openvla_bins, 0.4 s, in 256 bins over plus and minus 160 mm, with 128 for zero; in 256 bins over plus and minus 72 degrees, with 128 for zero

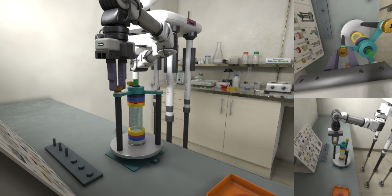R -82 -35 480, 0 98 20, 53 -17 83, 26. Base. Camera 302, 0 -98 -20

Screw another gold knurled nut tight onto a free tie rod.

128 128 128 128 140 131 0 128 128 128
